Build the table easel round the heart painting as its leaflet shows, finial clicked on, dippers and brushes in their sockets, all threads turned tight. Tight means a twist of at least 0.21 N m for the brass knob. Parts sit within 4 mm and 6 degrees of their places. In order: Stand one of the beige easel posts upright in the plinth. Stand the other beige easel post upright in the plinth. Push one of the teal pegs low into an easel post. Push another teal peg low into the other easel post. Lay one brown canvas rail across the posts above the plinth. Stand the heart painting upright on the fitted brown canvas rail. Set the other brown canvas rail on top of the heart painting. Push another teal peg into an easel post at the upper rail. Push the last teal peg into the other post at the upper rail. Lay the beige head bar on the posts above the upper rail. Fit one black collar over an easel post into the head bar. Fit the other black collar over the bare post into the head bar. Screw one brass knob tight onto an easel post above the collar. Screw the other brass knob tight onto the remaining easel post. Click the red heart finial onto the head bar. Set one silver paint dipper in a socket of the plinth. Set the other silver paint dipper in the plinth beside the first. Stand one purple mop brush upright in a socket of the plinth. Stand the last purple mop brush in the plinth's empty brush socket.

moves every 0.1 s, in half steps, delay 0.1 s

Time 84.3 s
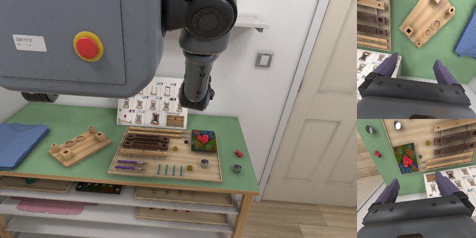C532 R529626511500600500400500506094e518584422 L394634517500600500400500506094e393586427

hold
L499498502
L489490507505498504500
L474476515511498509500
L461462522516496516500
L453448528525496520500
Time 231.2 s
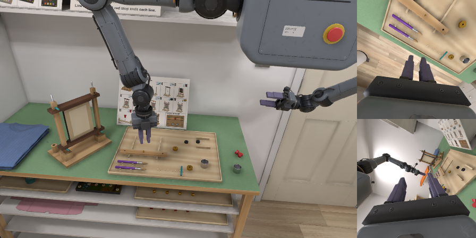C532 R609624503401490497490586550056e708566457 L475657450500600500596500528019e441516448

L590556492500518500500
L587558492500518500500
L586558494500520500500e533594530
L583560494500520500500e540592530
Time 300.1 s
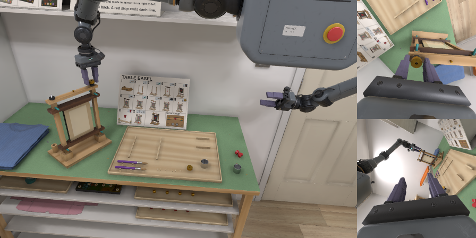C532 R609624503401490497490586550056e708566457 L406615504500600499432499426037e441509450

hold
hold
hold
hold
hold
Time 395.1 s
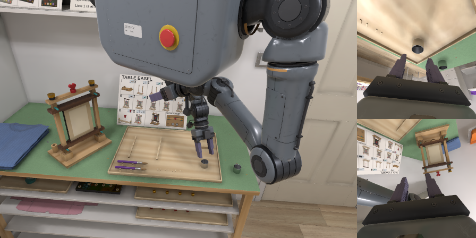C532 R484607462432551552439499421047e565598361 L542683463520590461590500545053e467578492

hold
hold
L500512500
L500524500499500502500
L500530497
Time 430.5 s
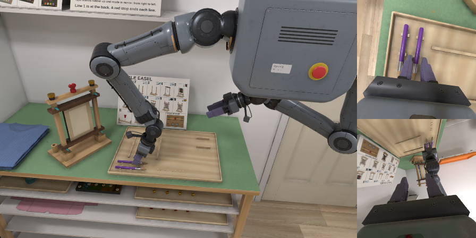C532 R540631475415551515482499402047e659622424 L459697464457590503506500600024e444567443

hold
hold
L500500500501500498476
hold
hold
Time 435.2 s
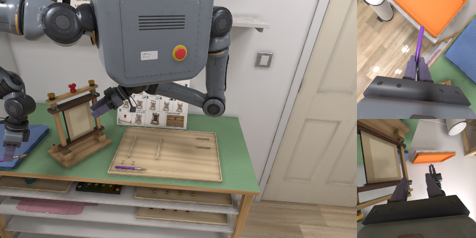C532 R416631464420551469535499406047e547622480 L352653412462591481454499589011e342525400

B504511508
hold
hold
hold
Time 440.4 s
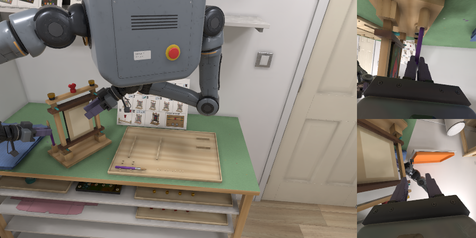C532 R411631462421551467537499407047e540622481 L359666477555542572420500561011e344567391

L500528500
L500530500
L500530500
L500526500500500500515
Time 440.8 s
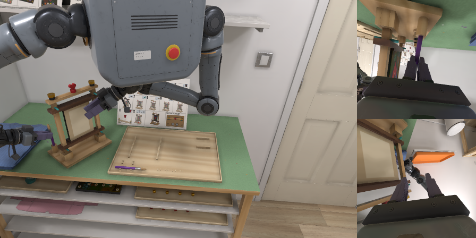C532 R411631462421551467537499407047e540622481 L359672477555541572420500561011e345572393

L500514500
hold
hold
hold
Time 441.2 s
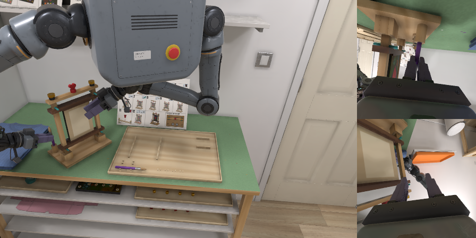C532 R411631462421551467537499407047e540622481 L359675477555541573421500561011e346575394

hold
hold
hold
hold
L494496492
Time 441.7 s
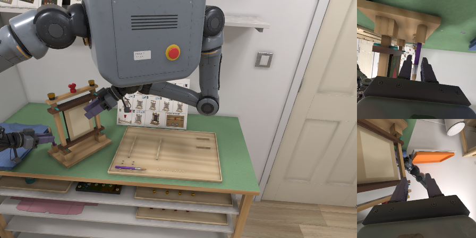C532 R411631462421551467537499407047e540622481 L359675477555541572420500561026e346575394

L487490481
L476482470
L471478463
L476480470
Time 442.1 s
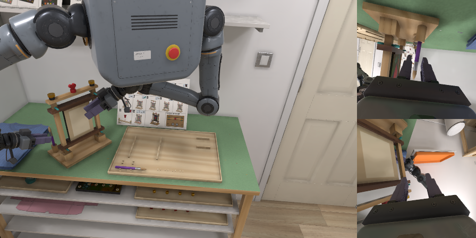C532 R411631462421551467537499407047e540622481 L356673473555541572420500561026e346572392

L484486479
L493494489
hold
hold
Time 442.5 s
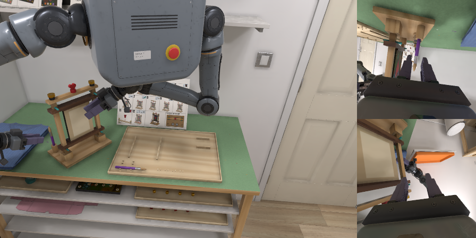C532 R411631462421551467537499407047e540622481 L352670468555541572421500561026e345568390

hold
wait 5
R499502502494506498500
R497502503482516493500
R497504503471526491500e509500476
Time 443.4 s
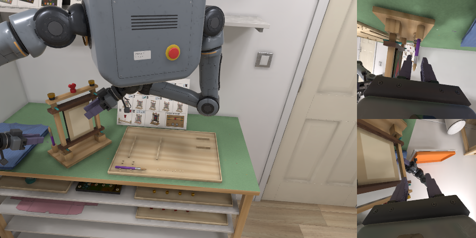C532 R411631462420551468534495406047e540622481 L353670468555541572420500561026e345568390

R496510505459536487500e516498472
R499516507449544483500e516496459
R501520511439554480500e521494447
R507528514431562477500e523490441
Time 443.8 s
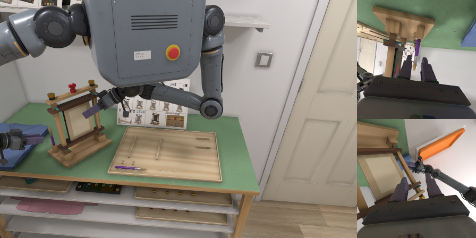C532 R411634463417550475503460409047e542621474 L353670468555541572420500561026e345568390

R514536514425568474500e525486435
R523546514418576473500e528482429
R535554511415580474500e529478428
R546562507415584471500e530472426
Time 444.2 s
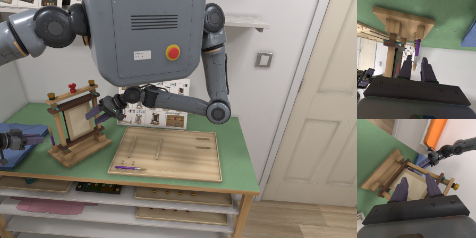C532 R415643466418556489452422460047e548619460 L353670468555541572421500561026e345568390

R558566502416588469500e527466426
R568570494421588470500e526464428
R577570486425588471500e524462434
R582566480432586472500e521460440
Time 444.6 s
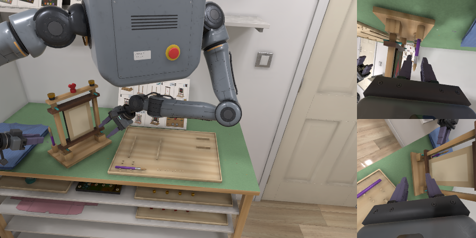C532 R428658466429571500439438549047e554612443 L353670468555541572421500561026e345568390

R584560474441580474500e519460446
R582552470449572473500e515462450
R577544470458564475500e512466458
R566534471467556480500e510470466
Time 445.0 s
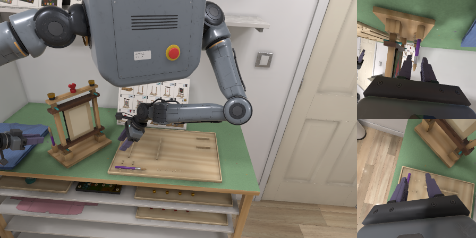C532 R447670460447584503475481595047e558603431 L353670468555541572420500561026e345568390

R553524474474544484500e506476474
R538516479482530487500e503482481
R522510489491516492500e501490490
R508504496497506497500e500496497
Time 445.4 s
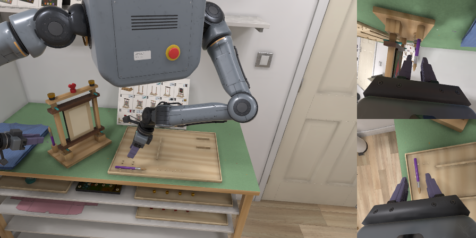C532 R458675454457590502504499600047e560597425 L353670468555541572420500561026e345568390

hold
hold
R500510500500500500478
R500522500
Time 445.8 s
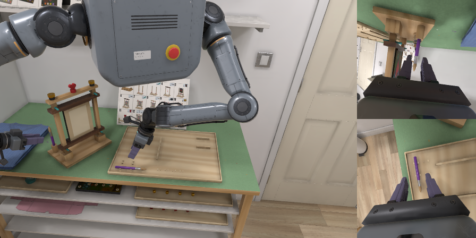C532 R458676454457590502506500600047e560596425 L353670468555541572420500561026e345568390

R500532500
R500536500
R500532500
R500524500
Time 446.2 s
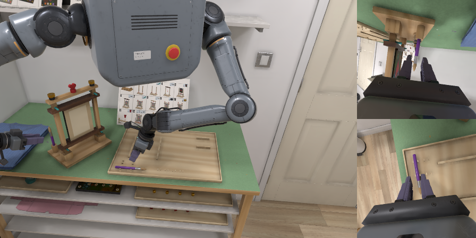C532 R458683454458591502506500600025e559598425 L353670468555541572420500561026e345568390

R500514500
hold
hold
hold
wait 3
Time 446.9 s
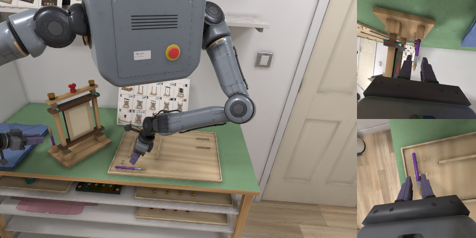C532 R458685454457590502506500600025e559599426 L353670468555541572420500561026e345568390

R500514500
R500532500
R500542500501500498500e491516514
R502546501
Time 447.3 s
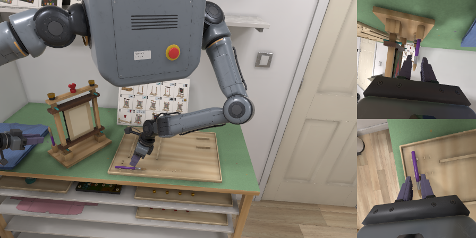C532 R458690454458591503506500600025e558599427 L353670468555541572420500561026e345568390

R502540501498500499500
R500528500
R501516498
hold
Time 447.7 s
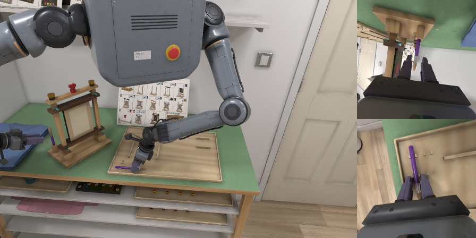C532 R458698454459591502506500600025e555602429 L352670468555541572420500561026e345568390

hold
R500500500500500500476
hold
hold
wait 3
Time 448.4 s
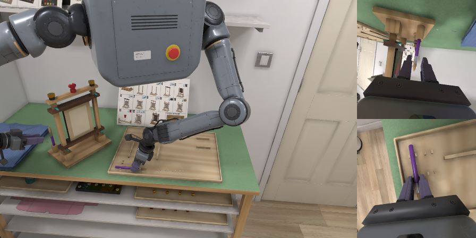C532 R459698454458591502506500600012e555602429 L353670468555541572420500561026e345568390

hold
hold
R500482500
R500462500502498501500
R503440503502494501500
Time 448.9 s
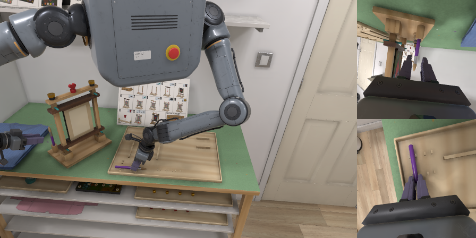C532 R458696454458591502506500600011e556602429 L353670468555541572420500561026e345568390

R504422508504488501500e531486503
R507426516507478504500
R509442523511468506500
R513452531512464507500
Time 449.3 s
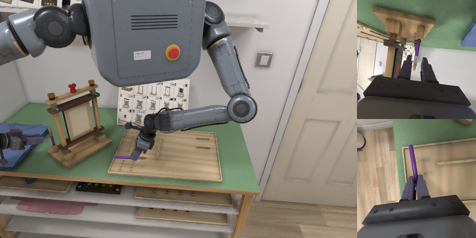C532 R459681456457590501496497600011e563599429 L352670468555541572420500561026e345568390

R512456539515466507500
R513460544515466507500
R509464549514466509500
R506468552514466509500e528512557
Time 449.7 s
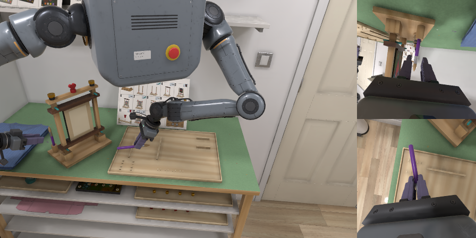C532 R462671464452588498470485594011e572599438 L353670468555541572420500561026e345568390

R506470552514466509500
R502470554514466509500
R499472554515466510500
R496474554515466510500
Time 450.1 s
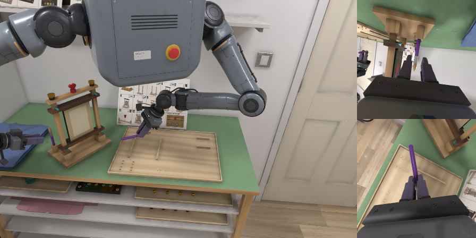C532 R464664476447585495448472581011e576603450 L353670468555541572420500561026e345568390

R494476555515466510500
R492476556515468510500
R488478555516468508500
R485478555518468510500
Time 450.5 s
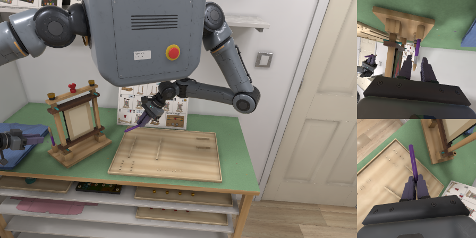C532 R462658489443581491432459561011e575608467 L353670468555541572420500561026e345568390

R481480557517468511500
R480482556517468511500
R475480555518470513500
R474482554519470511500 L500500500
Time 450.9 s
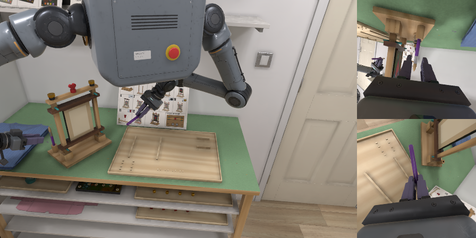C532 R459654502439578488424446536011e571611484 L353670468555541572420500561026e345568390

R471484554519470511500
R467484553518470513500
R466484550520470514500
R465486549521472512500
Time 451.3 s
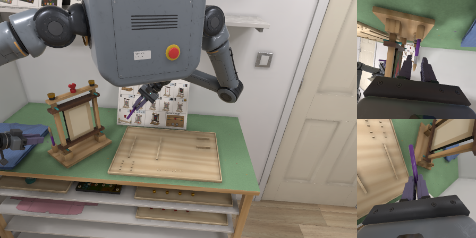C532 R452650514435574484424435509011e564612497 L353670468555541572420500561026e345568390

R460486548521472512500
R457486545521472515500
R456488544521474515500
R455490541523474514500
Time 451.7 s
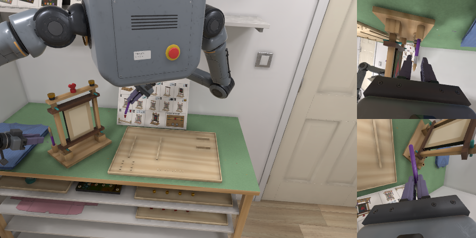C532 R443647524431570481432429482011e556612507 L353670468555541572420500561026e345568390

R452490538523474514500
R449492536521474515500
R446492533521474515500
R446492531524474515500
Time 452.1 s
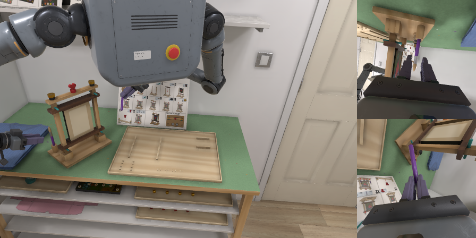C532 R433645533428566478447427457011e547611515 L353670468555541572420500561026e345568390

R444494526524476515500
R442496522523476516500
R441496518524476518500
R440498513526476516500
